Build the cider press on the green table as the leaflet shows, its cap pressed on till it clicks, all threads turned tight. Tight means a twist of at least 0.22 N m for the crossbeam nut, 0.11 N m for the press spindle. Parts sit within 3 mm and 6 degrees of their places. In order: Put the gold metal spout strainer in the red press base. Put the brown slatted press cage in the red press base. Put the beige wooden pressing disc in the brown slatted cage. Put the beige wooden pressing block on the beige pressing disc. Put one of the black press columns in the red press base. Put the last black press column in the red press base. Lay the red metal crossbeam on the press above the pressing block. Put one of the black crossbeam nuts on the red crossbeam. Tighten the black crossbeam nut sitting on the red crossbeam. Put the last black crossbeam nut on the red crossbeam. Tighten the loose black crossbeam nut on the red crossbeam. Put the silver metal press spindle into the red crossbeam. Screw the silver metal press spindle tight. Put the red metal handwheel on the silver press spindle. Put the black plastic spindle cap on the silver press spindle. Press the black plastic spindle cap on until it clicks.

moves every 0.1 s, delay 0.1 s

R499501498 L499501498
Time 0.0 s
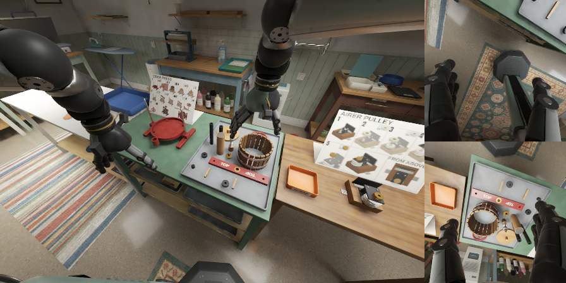C544 R536574341500600500400500506126t500425645i523574647m500574647r477574647e583489281 L437587317501600500600499494126t500576645i523426647m500426647r477426647e379497264 E503543

E490503
E465511
E434521
E412528
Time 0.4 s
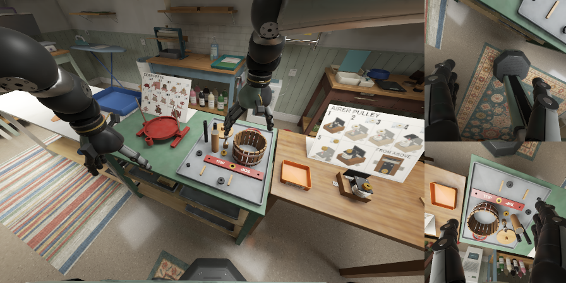C546 R527574344500600500400500498126t500425645i523574647m500574647r477574647e579489288 L430586312501600499600499502126t500576645i523426647m500426647r477426647e376497254 E499545

E410528
E429522
hold
hold
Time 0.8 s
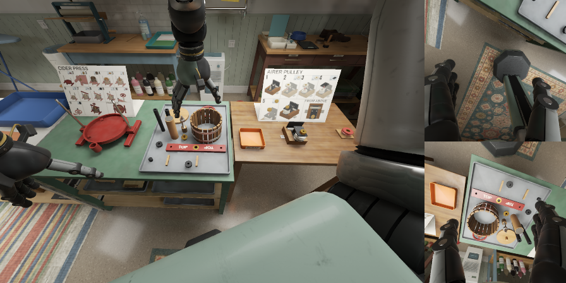C552 R486572347500600500407500463126t500425645i523574647m500574647r477574647e554487313 L406584284501600500593499537126t500576645i523426647m500426647r477426647e376494211 E478551

hold
hold
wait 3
Ri500502499r500502499
Ri500509496r500509496
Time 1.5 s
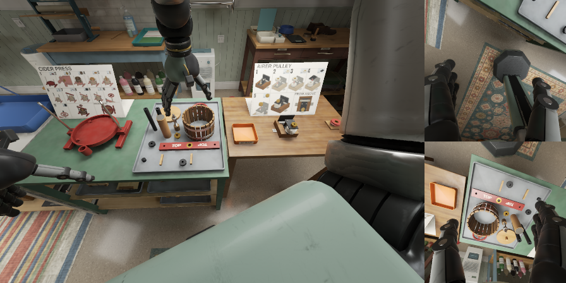C553 R482571347500600500408500460126t500425645i523574647m500574647r477574647e551487316 L405584280501600500592499540126t500576645i523426647m500426647r477426647e377494207 E476552

Ri500514493r500514493
Ri500522487r500522487
hold
Ri500513491r500513491
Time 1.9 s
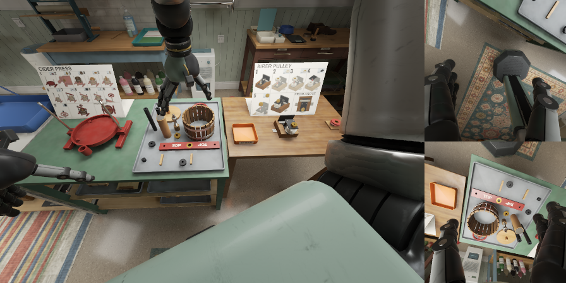C553 R482571347500600500408500460126t500425645i523594636m500574647r477594636e551487316 L405584280501600500592499540126t500576645i523426647m500426647r477426647e377494207 E476552

Ri500508493r500508493
hold
hold
R493510504500497500500t500503500i500502499m500497500r500502499 L494503497500498501500
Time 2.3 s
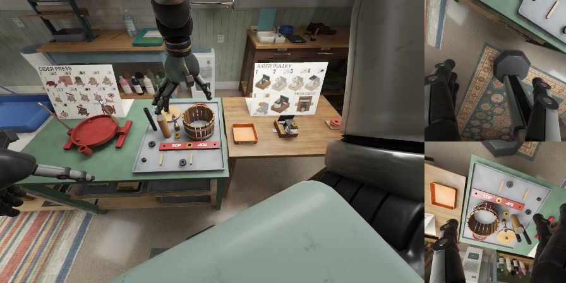C553 R482571347500600500408500460126t500424645i523601630m500574647r477601630e551487316 L405584280501600500592499540126t500576645i523426647m500426647r477426647e377494207 E476552

R486521511500492500500t500507500m500494500 L488505496499497502500
R480533519500486500500t500509500m500491500 L480508494498495503500
R475539524501480500500t500510500m500490500 L473510492497492504500
R473543526501475500500t500510500m500490500 L469511489496490506500
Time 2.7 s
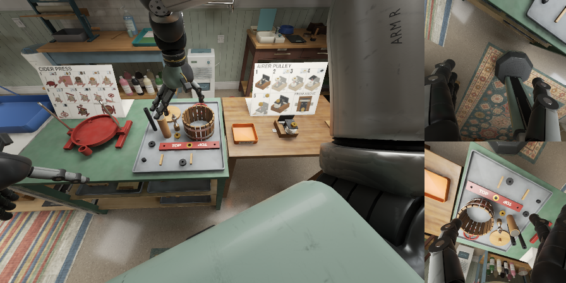C553 R475582354500600499416500446115t500432645i523603629m500566647r477603629e544491319 L398586279497600497589504545126t500576645i523426647m500426647r477426647e376495207 E476552

R474542525501473500500t500508500m500489500e464535518 L467510487495490507500
R475542525501473501500t500506499m500489499e465542519 L469509486496491507500
R475543525501473501500t500506499m500489499e464546516 L472508486496492506500
R475542524501475500500t500506500m500490500e460550511 L478506487497494505500e510489519
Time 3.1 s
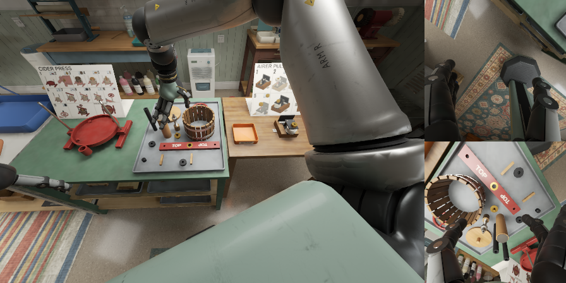C553 R462603368500600500449500414090t500442645i523603629m500550646r477603629e525508327 L383591274488599489580516558126t500576645i523426647m500426647r477426647e376495208 E476552

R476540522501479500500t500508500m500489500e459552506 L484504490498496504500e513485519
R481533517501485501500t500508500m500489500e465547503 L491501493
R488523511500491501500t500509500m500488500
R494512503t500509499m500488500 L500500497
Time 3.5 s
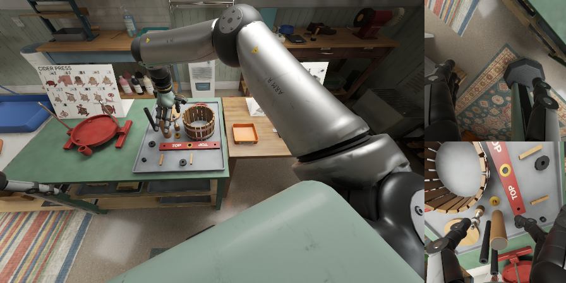C553 R455616376500600499470500405072t500449645i523603629m500539646r477603629e514522328 L379592271485598487577520560126t500576645i523426647m500426647r477426647e378493208 E476552

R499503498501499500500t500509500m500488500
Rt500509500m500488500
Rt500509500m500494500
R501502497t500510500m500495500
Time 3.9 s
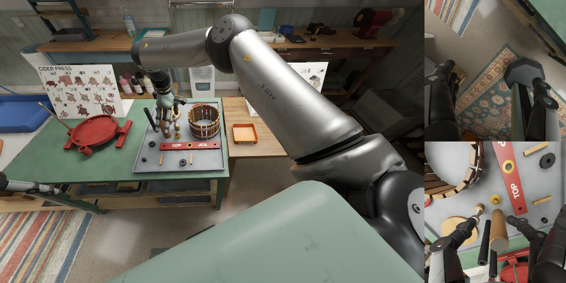C553 R453618377500600500472500404049t500459645i523603629m500525647r477603629e511525328 L380591271485598487577520560126t500576645i523426647m500426647r477426647e378493208 E476552

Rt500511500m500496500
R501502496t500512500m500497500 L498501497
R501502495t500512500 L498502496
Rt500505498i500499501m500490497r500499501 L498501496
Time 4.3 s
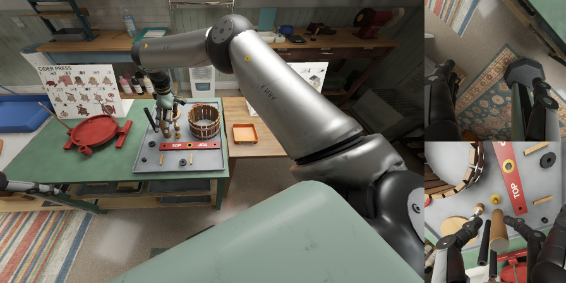C553 R453618377500600500472500404033t500470645i523603629m500521646r477603629e511525327 L379592271485598487577520560126t500576645i523426647m500426647r477426647e378493208 E476552

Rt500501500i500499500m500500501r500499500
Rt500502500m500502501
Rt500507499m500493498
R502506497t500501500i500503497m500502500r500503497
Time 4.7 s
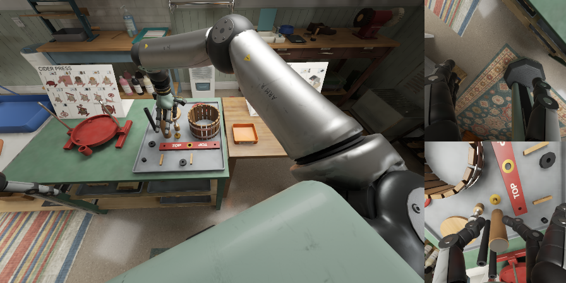C553 R453618376500600500472500404027t500475645i523599632m500520647r477599632e511525328 L379592271485598487577520560126t500576645i523426647m500426647r477426647e378493208 E476552

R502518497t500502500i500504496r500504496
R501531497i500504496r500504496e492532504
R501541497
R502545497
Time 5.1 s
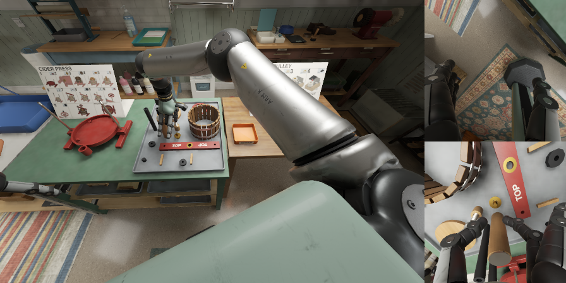C553 R453630377500600500472500404025t500477645i523598633m500521646r477598633e510534329 L379592271485598487577520560126t500576645i523426647m500426647r477426647e378493208 E476552

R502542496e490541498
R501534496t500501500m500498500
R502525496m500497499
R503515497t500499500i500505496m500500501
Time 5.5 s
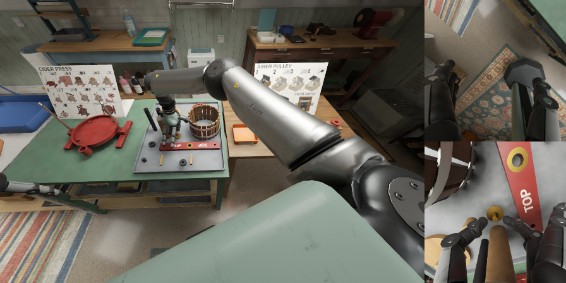C553 R453645376500600499472500404024t500478645i523598633m500520646r477598633e508544330 L379592271485598487577520560126t500576645i523426647m500426647r477426647e378493208 E476552

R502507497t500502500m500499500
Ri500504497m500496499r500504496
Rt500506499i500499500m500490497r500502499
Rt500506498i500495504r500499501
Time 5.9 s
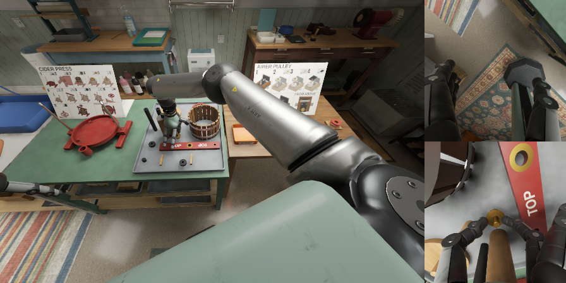C553 R453647377500600500472500404020t500479644i523601631m500517646r477598633e508547330 L379592271485598487577520560126t500576645i523426647m500426647r477426647e378493208 E476552

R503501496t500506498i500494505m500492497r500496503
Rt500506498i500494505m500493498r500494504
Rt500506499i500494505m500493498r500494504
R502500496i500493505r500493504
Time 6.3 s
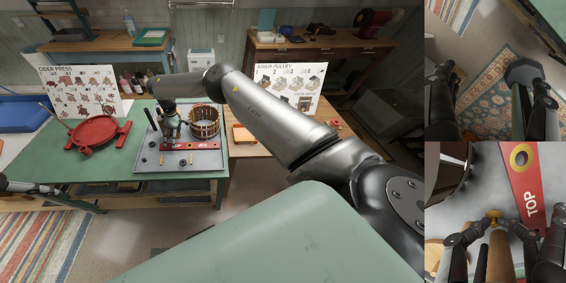C553 R453647376500600500472500404008t500484643i523595636m500510644r477593637e508547330 L379592271485598487577520560126t500576645i523426647m500426647r477426647e378493208 E476552

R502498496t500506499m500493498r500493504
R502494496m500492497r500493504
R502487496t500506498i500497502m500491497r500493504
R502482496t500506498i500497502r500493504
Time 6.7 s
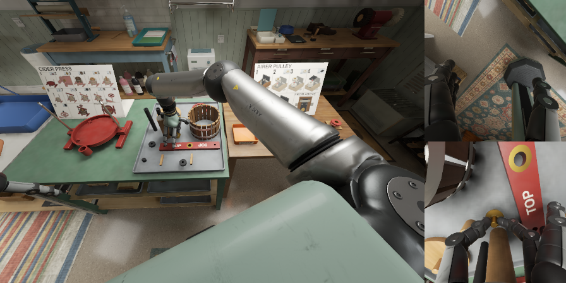C553 R453645376500600500472500404008t500485644i523589640m500510644r477585641e508546330 L379592271485598487577520560126t500576645i523426647m500426647r477426647e378493208 E476552

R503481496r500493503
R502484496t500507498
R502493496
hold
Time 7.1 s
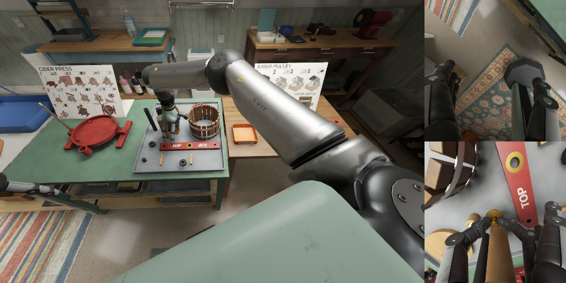C553 R453637376500600500472500404007t500485644i523586642m500510645r477578645e510540330 L379592271485598487577520560126t500576645i523426647m500426647r477426647e378493208 E476552

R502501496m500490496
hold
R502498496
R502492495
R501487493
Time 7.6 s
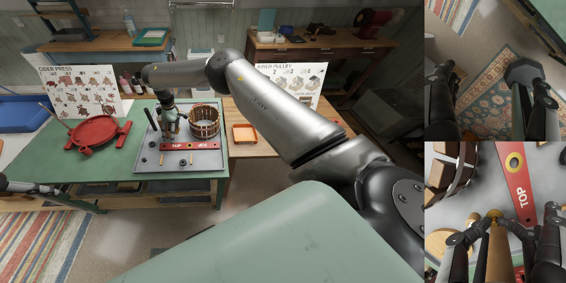C553 R453636376500600500472500404007t500485644i523586642m500510645r477577645e510539330 L379592271485598487577520560126t500576645i523426647m500426647r477426647e378493208 E476552

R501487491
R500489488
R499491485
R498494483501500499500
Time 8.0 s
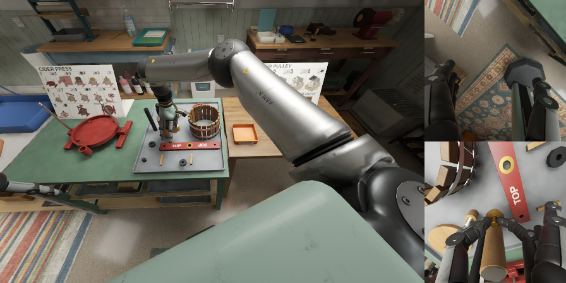C553 R452631373500600500472500404007t500485644i523586642m500510645r477577645e512536331 L379592271485598487577520560126t500576645i523426647m500426647r477426647e378493208 E476552

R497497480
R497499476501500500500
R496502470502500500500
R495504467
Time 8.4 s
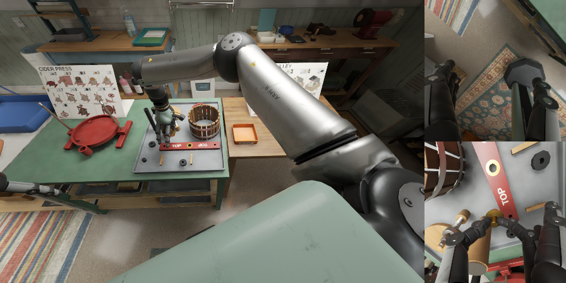C553 R451629365500600502472502404007t500485644i523586642m500510645r477577645e515533331 L379592271485598487577520560126t500576645i523426647m500426647r477426647e378493208 E476552

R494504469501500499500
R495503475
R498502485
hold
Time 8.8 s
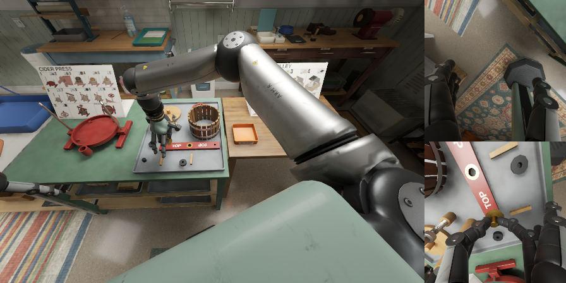C553 R449630353501600504472504404007t500485644i523586642m500510645r477577645e515532332 L379592271485598487577520560126t500576645i523426647m500426647r477426647e378493208 E476552

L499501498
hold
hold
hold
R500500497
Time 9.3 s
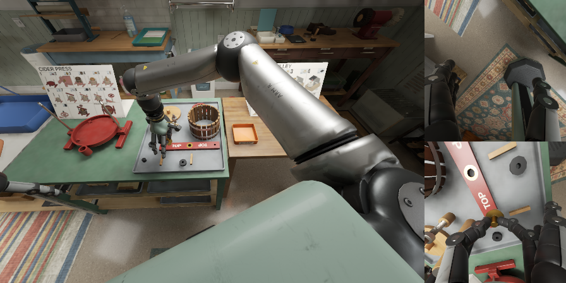C553 R449630353501600503472503404007t500485644i523586642m500510645r477577645e515532332 L379592271485598487577520560126t500576645i523426647m500426647r477426647e378493208 E476552

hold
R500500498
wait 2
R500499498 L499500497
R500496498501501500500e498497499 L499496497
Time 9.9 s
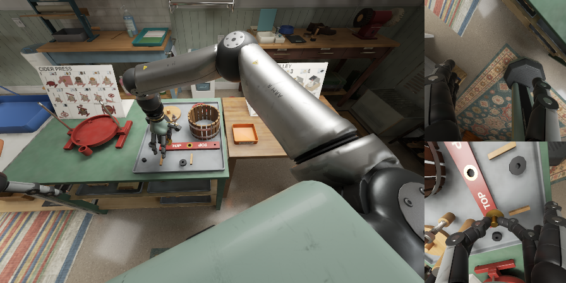C553 R449630353501600503472503404007t500485644i523586642m500510645r477577645e515532332 L379592271485598487577520560126t500576645i523426647m500426647r477426647e378493208 E476552

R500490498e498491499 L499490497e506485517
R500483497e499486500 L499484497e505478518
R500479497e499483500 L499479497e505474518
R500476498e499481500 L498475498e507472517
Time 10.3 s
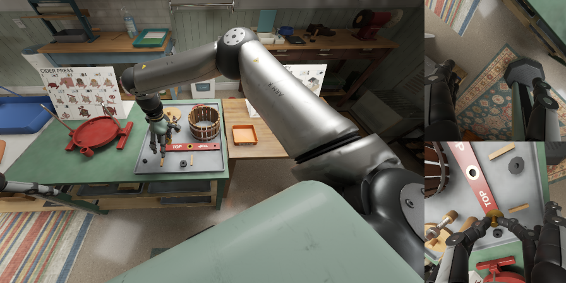C553 R449629353501600504471504404007t500485644i523586642m500510645r477577645e515531331 L379591271485598487577520560126t500576645i523426647m500426647r477426647e378493208 E476552

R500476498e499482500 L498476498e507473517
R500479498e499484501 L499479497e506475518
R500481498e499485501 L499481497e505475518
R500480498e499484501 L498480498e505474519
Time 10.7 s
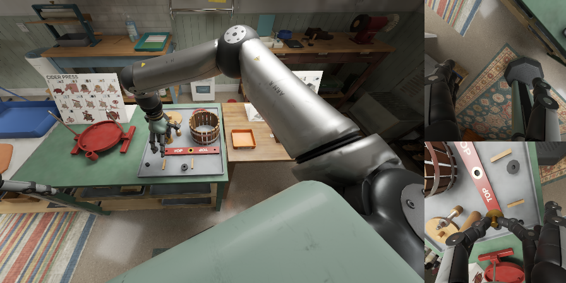C553 R448628353501600504472504404007t500485644i523586642m500510645r477577645e515530331 L379590271485598487577520560126t500576645i523426647m500426647r477426647e379492207 E476552

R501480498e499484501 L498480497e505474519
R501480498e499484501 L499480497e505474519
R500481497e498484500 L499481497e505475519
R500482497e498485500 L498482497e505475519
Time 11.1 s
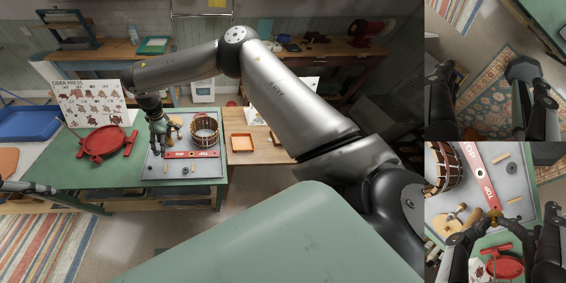C553 R449628353501600504471504404007t500485644i523586642m500510645r477577645e515530331 L379590271485598487577520560126t500576645i523426647m500426647r477426647e379492207 E476552

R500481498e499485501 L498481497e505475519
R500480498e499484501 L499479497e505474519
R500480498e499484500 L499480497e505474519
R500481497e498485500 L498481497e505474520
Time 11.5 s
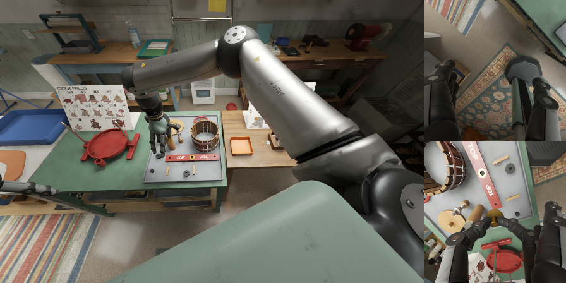C553 R449628353501600504471504404007t500485644i523586642m500510645r477577645e515530331 L379590271485598487577520560126t500576645i523426647m500426647r477426647e378492206 E476552

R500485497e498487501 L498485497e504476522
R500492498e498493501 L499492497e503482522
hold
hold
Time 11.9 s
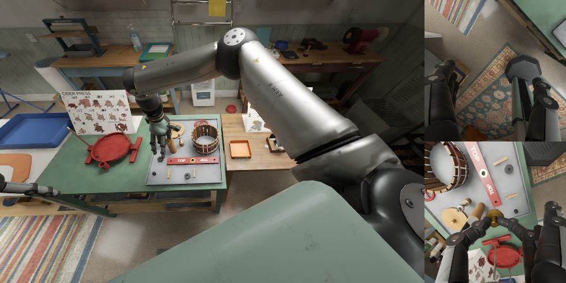C553 R449630352501600504471504404007t500485644i523586642m500510645r477577645e515531331 L379592271485598487577520560126t500576645i523426647m500426647r477426647e378493207 E476552

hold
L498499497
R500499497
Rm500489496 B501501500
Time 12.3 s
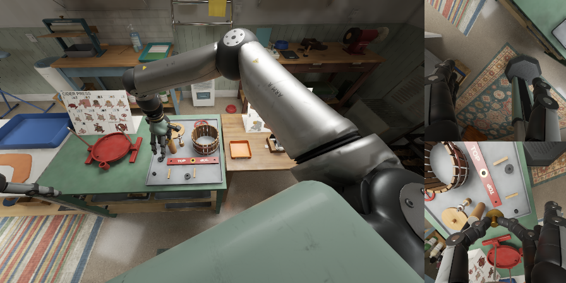C553 R449630352501600504471504404007t500485644i523586642m500510645r477577645e515531331 L379592271485598487577520560126t500576645i523426647m500426647r477426647e378493207 E476552

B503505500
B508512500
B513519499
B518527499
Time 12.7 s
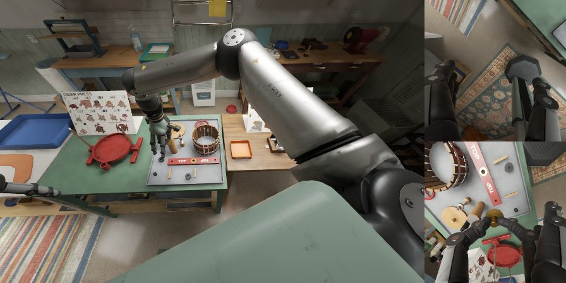C553 R448629353500600504471504404007t500485644i523586642m500510645r477577645e513531331 L378591271485598487577520560126t500576645i523426647m500426647r477426647e376493207 E476552

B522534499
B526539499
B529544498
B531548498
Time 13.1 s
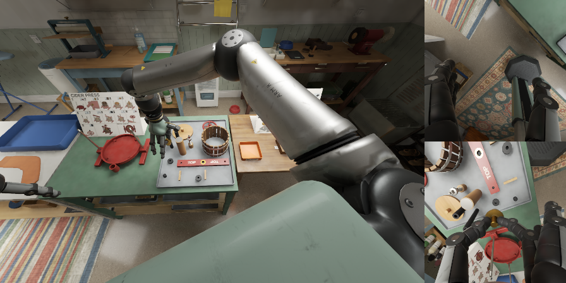C553 R448630352501600504471504404007t500485644i523586642m500510645r477577645e514531331 L378592271485598487577520560126t500576645i523426647m500426647r477426647e377493207 E476552

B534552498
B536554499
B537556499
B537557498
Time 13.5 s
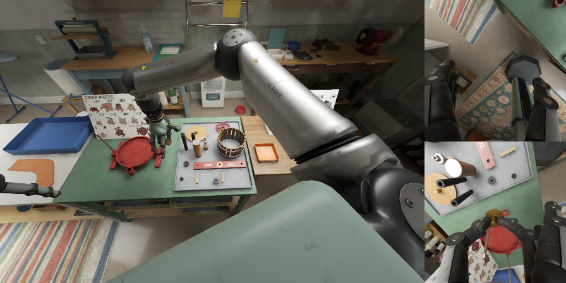C553 R448630352501600504471504404007t500485644i523586642m500510645r477577645e514531331 L379592271485598487577520560126t500576645i523426647m500426647r477426647e377493207 E476552

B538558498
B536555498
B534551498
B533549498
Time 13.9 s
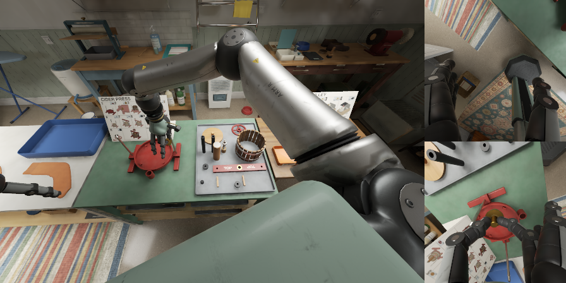C553 R449630352501600504472504404007t500485644i523586642m500510645r477577645e516531331 L379592271485598487577520560126t500576645i523426647m500426647r477426647e379493207 E476552

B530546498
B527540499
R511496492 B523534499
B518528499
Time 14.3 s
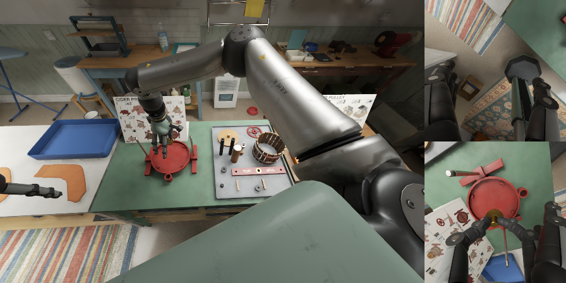C553 R454630350502600504471504404007t500485644i523586642m500510645r477577645e527529329 L384593269486598486577520560126t500576645i523426647m500426647r477426647e387491202 E476552

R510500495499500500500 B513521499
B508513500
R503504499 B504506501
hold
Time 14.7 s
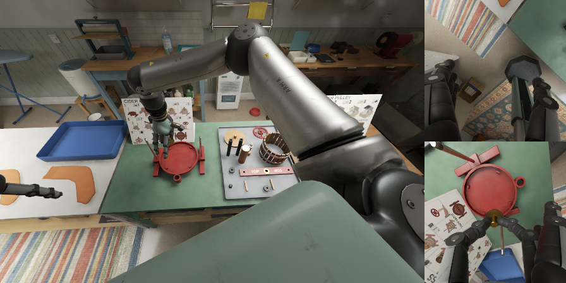C552 R455628353501600504472505404007t500485644i523586642m500510645r477577645e527529336 L385592271485598488577519561126t500576645i523426647m500426647r477426647e387491210 E476552

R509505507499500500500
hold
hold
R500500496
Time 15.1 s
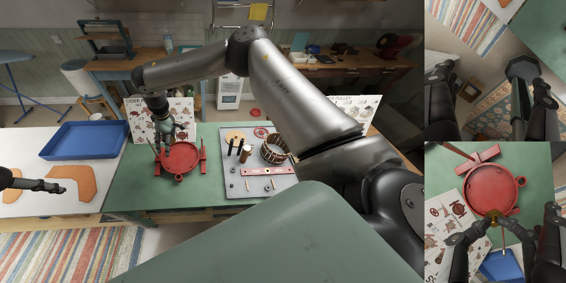C553 R455629355501600503472503404007t500485644i523586642m500510645r477577645e527530335 L385591273484598486577521560126t500576645i523426647m500426647r477426647e386490212 E476552

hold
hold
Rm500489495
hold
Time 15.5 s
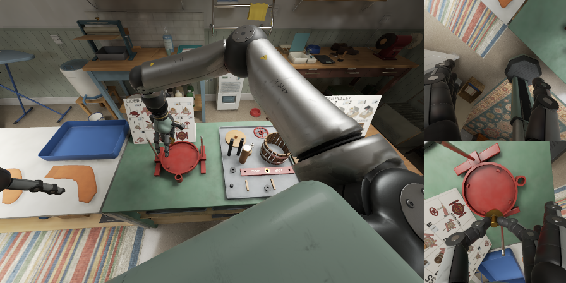C552 R455629355502600504472504404007t500485644i523586642m500510645r477577645e527530336 L385592273485598487577520561126t500576645i523426647m500426647r477426647e387490212 E476552

R505502499 L503500499
R503511492
R500525483
R499540474
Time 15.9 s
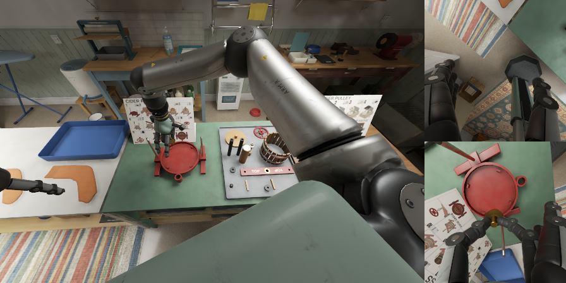C553 R454631354501600504472504404007t500485644i523586642m500510645r477577645e526531336 L384591272485598487577520560126t500576645i523426647m500426647r477426647e386490212 E476552

R499549469
R499554465
R500553466501500501500
R500544471
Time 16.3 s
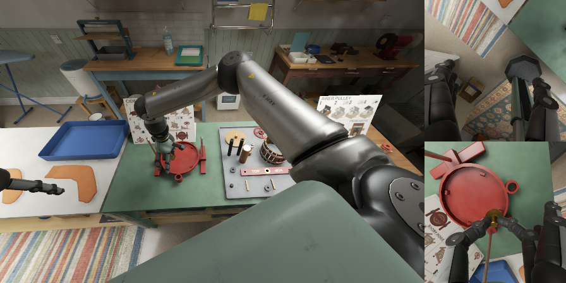C553 R453651341502600503472504404007t500485644i523586642m500510645r477577645e522543335 L384592272485598487577520561126t500576645i523426647m500426647r477426647e386490211 E476552

R500533478e475524486
R501519488e479516488
R502506495
hold
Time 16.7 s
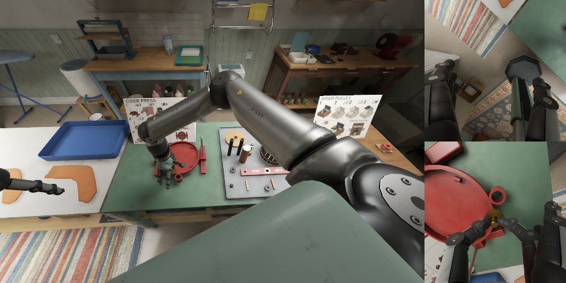C553 R452665332501600504472504404007t500485644i523586642m500510645r477577645e518552334 L384591272485598487577520560126t500576645i523426647m500426647r477426647e387490212 E476552

hold
hold
hold
R503501500
